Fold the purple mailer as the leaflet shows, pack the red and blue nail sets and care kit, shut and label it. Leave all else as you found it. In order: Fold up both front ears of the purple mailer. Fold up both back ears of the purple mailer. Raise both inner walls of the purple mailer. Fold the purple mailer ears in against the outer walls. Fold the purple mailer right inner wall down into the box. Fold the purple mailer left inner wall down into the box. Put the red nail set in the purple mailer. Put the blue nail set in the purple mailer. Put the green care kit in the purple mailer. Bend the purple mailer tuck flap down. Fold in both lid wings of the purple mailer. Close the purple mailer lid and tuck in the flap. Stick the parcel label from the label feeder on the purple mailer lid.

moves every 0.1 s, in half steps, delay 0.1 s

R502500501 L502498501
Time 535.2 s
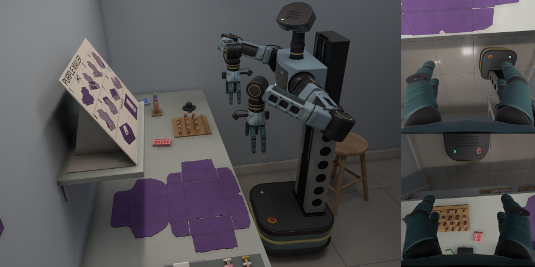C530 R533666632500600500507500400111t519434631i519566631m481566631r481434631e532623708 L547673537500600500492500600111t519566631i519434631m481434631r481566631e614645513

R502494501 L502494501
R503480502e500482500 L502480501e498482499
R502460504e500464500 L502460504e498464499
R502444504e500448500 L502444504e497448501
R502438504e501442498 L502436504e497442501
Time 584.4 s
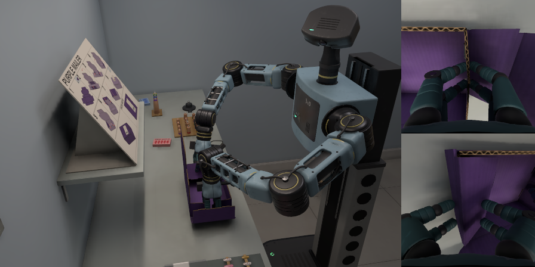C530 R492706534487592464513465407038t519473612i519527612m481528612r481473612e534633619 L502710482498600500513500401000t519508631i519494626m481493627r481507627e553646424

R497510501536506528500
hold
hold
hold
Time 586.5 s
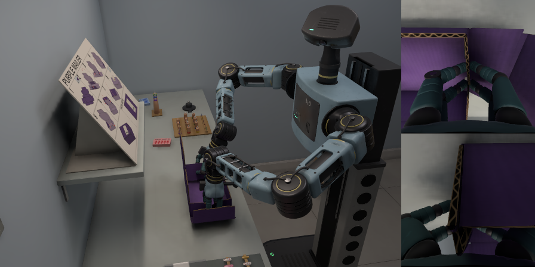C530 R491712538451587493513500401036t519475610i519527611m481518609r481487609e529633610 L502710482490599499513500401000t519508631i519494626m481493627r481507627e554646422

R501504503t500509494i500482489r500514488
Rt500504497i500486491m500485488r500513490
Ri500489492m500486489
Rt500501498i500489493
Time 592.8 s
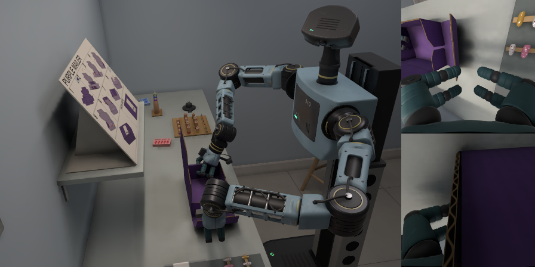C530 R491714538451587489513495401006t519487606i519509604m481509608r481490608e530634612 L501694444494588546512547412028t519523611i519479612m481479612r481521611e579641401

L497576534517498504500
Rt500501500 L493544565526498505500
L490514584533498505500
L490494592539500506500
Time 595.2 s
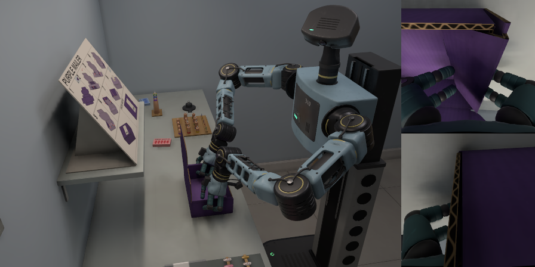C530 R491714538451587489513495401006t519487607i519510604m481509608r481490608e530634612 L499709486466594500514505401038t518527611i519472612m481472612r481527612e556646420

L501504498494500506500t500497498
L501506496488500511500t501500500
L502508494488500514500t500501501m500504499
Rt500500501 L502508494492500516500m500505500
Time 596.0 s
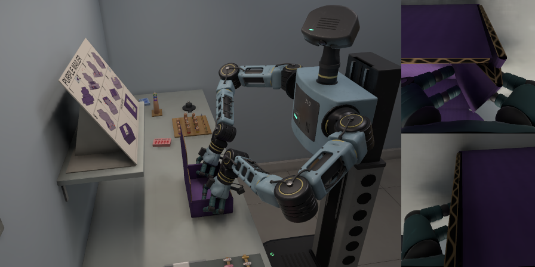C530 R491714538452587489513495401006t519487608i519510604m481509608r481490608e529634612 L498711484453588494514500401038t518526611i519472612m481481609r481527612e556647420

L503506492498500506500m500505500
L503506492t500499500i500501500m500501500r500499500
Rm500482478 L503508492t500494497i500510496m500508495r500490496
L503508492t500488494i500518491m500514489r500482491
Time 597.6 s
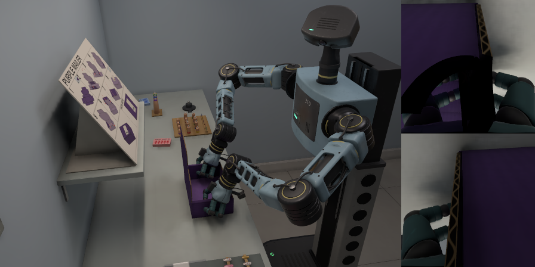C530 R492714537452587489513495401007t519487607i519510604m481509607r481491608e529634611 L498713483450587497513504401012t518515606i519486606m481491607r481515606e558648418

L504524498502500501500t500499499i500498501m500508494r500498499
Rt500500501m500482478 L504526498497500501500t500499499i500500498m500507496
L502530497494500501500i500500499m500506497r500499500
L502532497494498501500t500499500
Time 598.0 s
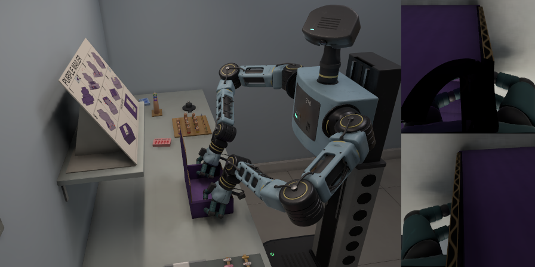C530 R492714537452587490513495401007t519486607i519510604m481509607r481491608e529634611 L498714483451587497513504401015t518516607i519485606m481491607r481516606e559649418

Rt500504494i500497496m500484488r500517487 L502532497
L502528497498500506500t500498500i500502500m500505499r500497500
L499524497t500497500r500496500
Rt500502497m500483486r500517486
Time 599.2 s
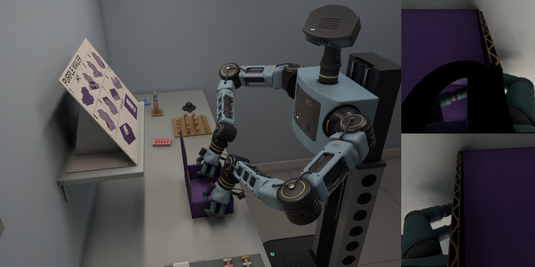C530 R492714538452587489513495401006t519487606i519510603m481510608r481491608e529634611 L499715483454588494514501401008t518515607i519490603m481495607r481515606e558649419

L498506499505500510500i500504498m500513489e509500489
L500500500510502511500
L500496500512502510500
Rt500501498i500497497r500517484 L500494500m500514488
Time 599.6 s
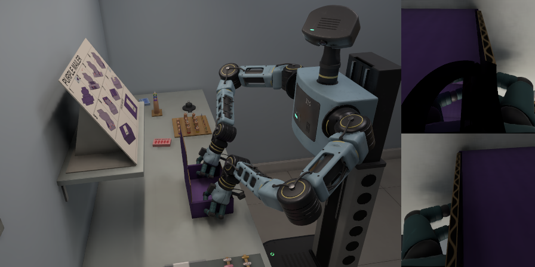C530 R492714538452587489513495401006t519488606i519510603m481510608r481491608e529634612 L499715483452588496514504401004t518514606i519493602m481495607r481514606e558649419

hold
hold
hold
hold
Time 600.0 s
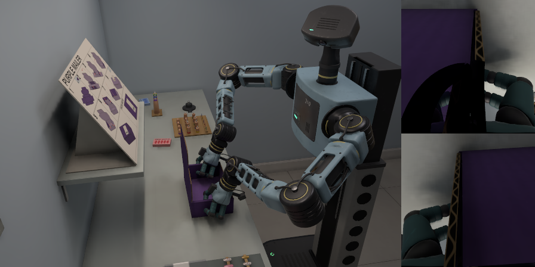C530 R491714538451587489513495401006t519487606i519510603m481510608r481491608e529634612 L499714483450587499513507401004t518514606i519493602m481494608r481513606e560649417

Rt500501499i500498498m500487489r500513489 Lt500495497m500511491r500492495
Ri500499499m500496497r500504497 Lt500498499i500501499m500503497r500498498
Rt500499500i500501500m500501500r500499500 Lt500501500i500499500m500499500r500501500
Rt500496500i500503500m500503500r500497500 Lt500503500i500497500m500497500r500503500
Rt500494501i500505501m500506500r500494500 Lt500505500i500494501m500494500r500505500
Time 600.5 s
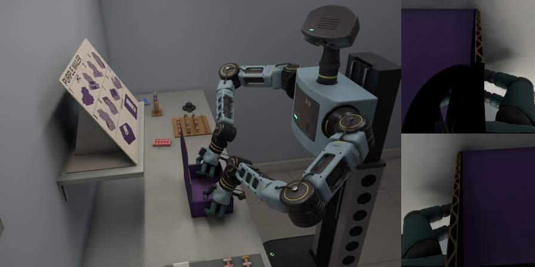C530 R491714538451587489513495401007t519487606i519510604m481511609r481490608e530634612 L499714483450587500513507401006t519515607i519492603m481493608r481514607e560648417

Rt500487505i500516507m500518503r500481503 Lt500514505i500482506m500478502r500514505
Rm500520503r500483503 Lt500512505i500481508m500476502r500511505
Ri500511506m500512503r500488503 Lt500507504i500486507m500485503
Rm500504501r500496501 Lm500495502
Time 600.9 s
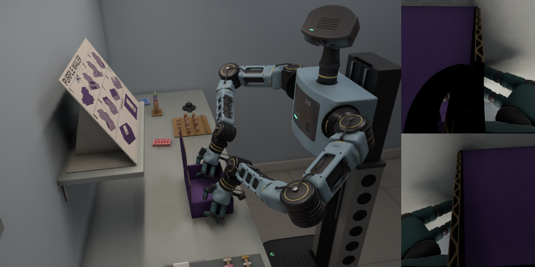C530 R491714538451587489513495401029t519476610i519522609m481524611r481477611e530634612 L498714483450587500514507401030t518526611i519479608m481477611r481524610e560648417

Ri500502501 Lm500499501
hold
R502502501i500501501 L501502498
R502506501 L501506498
R502510501 L502510501
R501514498 L502514501
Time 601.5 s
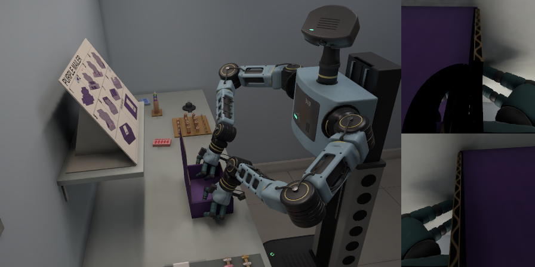C530 R491714538451587489513495401037t519473611i519527612m481528612r481473612e530634612 L498714483450587500514508401038t518527612i519473611m481472612r481527612e560649417

R501514498 L502516501
R500512500 L500512500
R499502502503500499500 L501502498497500501500
R499490502506500499500 L499490497494500498500
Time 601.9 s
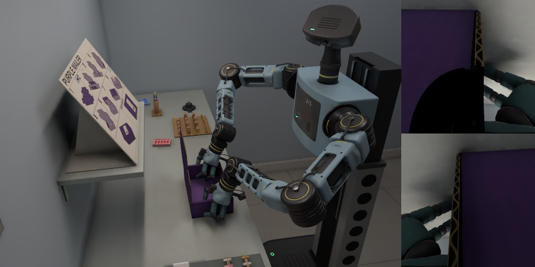C530 R492715538453587489513495401038t519473611i519527612m481528612r481473612e529634612 L499715483451587500514508401038t518527612i519473611m481472612r481527612e560649417

R499478502506500499500 L501480498492500497500
R500468500506500499500 L501470498492500495500
R503462499505498496500 L506464499492500495500
R506466499506498494500 L506464499493500493500
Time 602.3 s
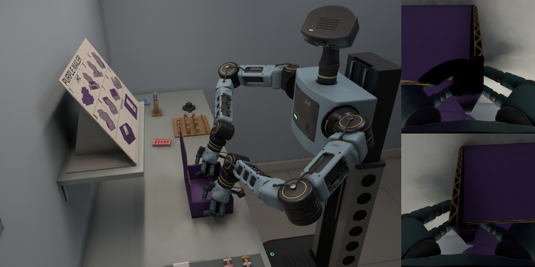C530 R491712538455589492513498401038t519473611i519527612m481528612r481473612e529633611 L499712482454589497514503401038t518527612i519473611m481472612r481527612e558647418

R503476499 L504476501
hold
hold
hold
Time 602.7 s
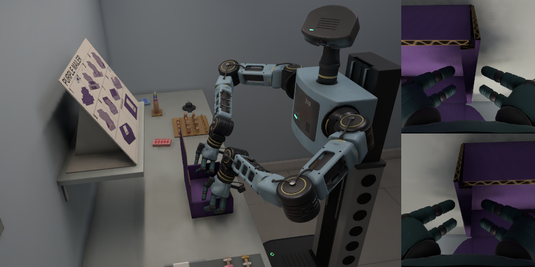C530 R492708538457590494514500401038t519473611i519527612m481528612r481473612e529630611 L499708482457590494514500401038t518527612i519473611m481472612r481527612e557645418

hold
Lt500503503i500498503m500498503r500503503
R502500501 Lt500512512i500488512m500489512r500512512
Lt500525517i500474518m500475518r500526518
Lt500532515i500466516m500467516r500533516
Lt500526508i500476510m500476510r500524510
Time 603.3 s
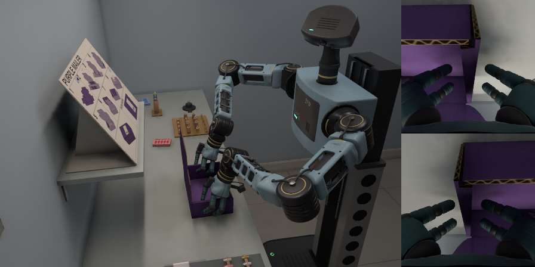C530 R492708538457590494514500401038t519473611i519527612m481528612r481473612e529630611 L499708482457590494514500401060t518539623i519463622m481463622r481537622e557645418

Li500487504
Lt500506500i500492500m500492500r500508500
Li500495500
Lm500496499
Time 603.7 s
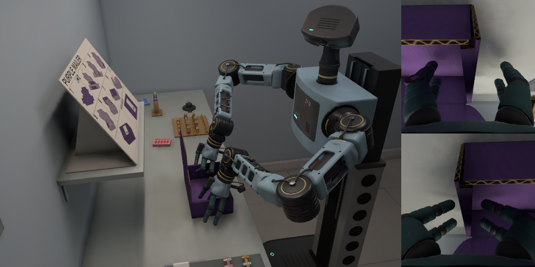C530 R492708538457590494514500401038t519473611i519527612m481528612r481473612e529630611 L499708482457590494514500401110t518565631i519438631m481438632r481562631e557645418

Rt500497504i500502503m500502503r500498503 Lr500502500
Rt500488513i500512512m500511512r500489512
Rt500475518i500526518m500525518r500474518
Rt500468515i500534516m500533516r500466516
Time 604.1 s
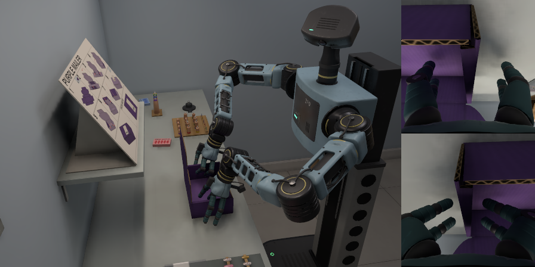C530 R492708538457590494514500401051t519466620i519533618m481533618r481467618e529630611 L499708482457590494514500401111t518566631i519434631m481434631r481566631e557645418

Rt500474508i500524510m500524510r500475510
hold
Rt500494500i500508500m500508500r500492500
hold
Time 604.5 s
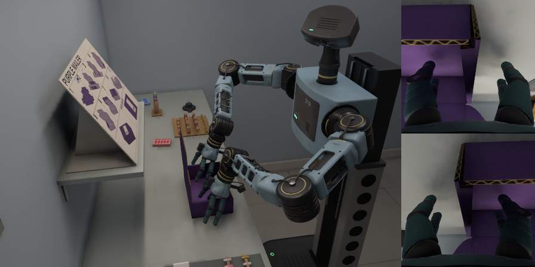C530 R492708538457590494514500401109t519436631i519561632m481561632r481438632e529630611 L499708482457590494514500401111t518566631i519434631m481434631r481566631e557645418

Ri500503500m500503500r500498500
R509474501t500512500i500489500m500489500r500512500 L509472501
R521434504r500512500 L522430503
R522402514499502497500t500511500r500511500 L528386504e498448484
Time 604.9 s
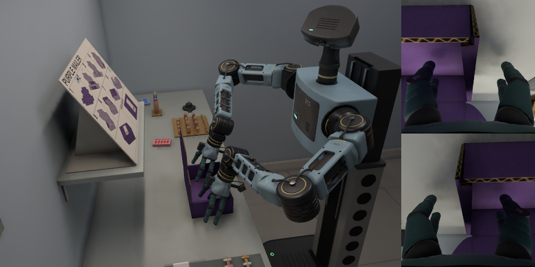C530 R492706538457590494514500401104t519440632i519560632m481560632r481440632e529630611 L500706482457590494514500401111t518566631i519434631m481434631r481566631e557645418

R515388529500506493500t500500499i500500499m500500499r500501500 L524360504
R494402561500510488500t500508501i500488501m500488501r500512501e538452556 L513380502
R473426600501512484500t500502500i500497500m500497500r500503500e554464571 L505426503498500499500
R457450632499516480500t500509501i500486501m500486501r500513501
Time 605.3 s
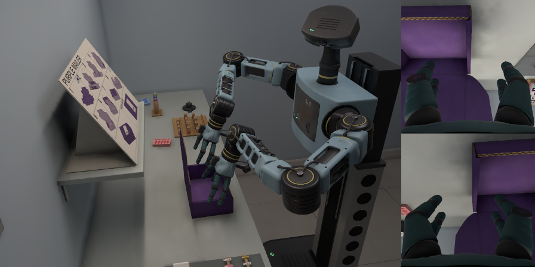C530 R494689544460591495510499401086t519449632i519551632m481551632r481449632e533622618 L503686483456590495514501401111t518566631i519434631m481434631r481566631e557636415

R449466648498518477500t500499499i500502499m500502499r500498499
R447480654499520476500r500497499
R446488656499520476500
R446496656501520477500
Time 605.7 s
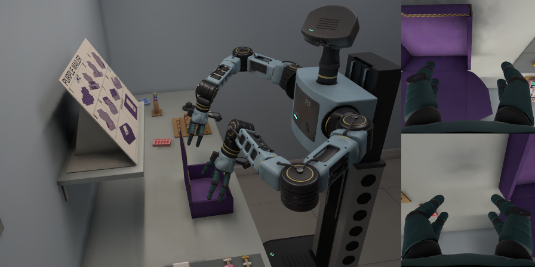C530 R485683569472596497500497400083t519450631i519549632m481549632r481451632e544621631 L503683483457590494514500401111t518566631i519434631m481434631r481566631e556635416

R446500656501520477500e521500516
R446502656501520477500
R446502656501520477500
R447500654501518477500
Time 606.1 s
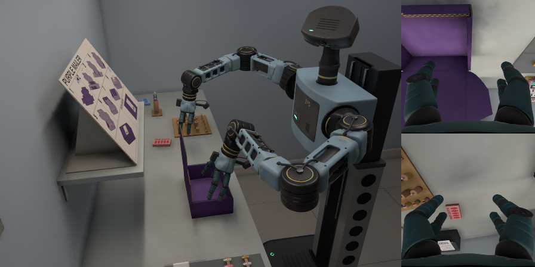C530 R476684596486599499488497401085t519449631i519551631m481551631r481449631e549622635 L503684483457590494514500401111t518566631i519434631m481434631r481566631e556635416

R447498654501518477500
R459498621500516481500
R477498571
hold
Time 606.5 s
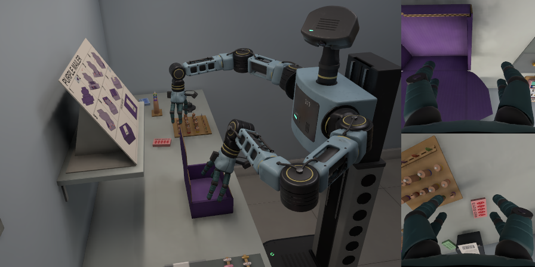C530 R468684619499600498478498402085t519449631i519551631m481551631r481449631e545622632 L503684483457590494514500401111t518566631i519434631m481434631r481566631e556635416

R500498507
hold
hold
hold
hold
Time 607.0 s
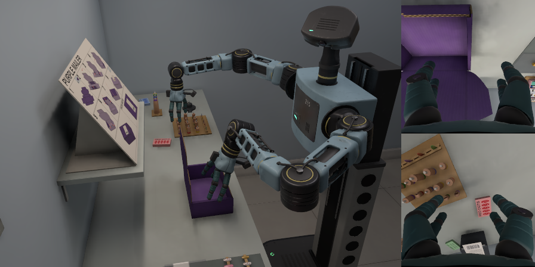C530 R467684622500600499477499403085t519449631i519551631m481551631r481449631e544623631 L503684483457590494514500401111t518566631i519434631m481434631r481566631e556635416

B501495506
B503484521
B506472539
B508464550
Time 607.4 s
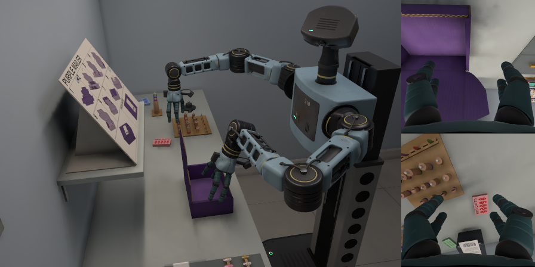C530 R462683619499600500481500402085t519449631i519551631m481551631r481449631e540623631 L504684482457590492518500402111t518566631i519434631m481434631r481566631e558635417

B509463550
R502500501 B507470540
B503484522
hold
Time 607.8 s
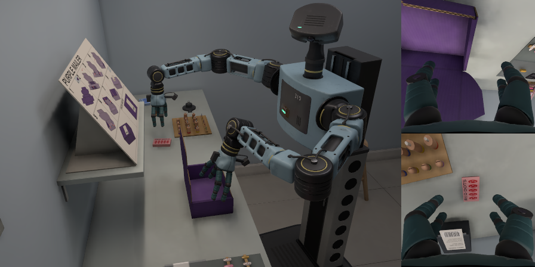C530 R445685613500600499494499400085t519449631i519551631m481551631r481449631e520623634 L504684483459590486531499405111t518566631i519434631m481434631r481566631e568635424

R510490492502500501500
hold
hold
hold
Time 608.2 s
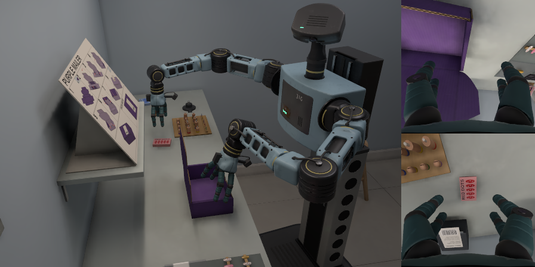C530 R446683611500600500494500400085t519449631i519551631m481551631r481449631e519623634 L505684481458590487531500405111t518566631i519434631m481434631r481566631e569635424

hold
L504498498
hold
hold
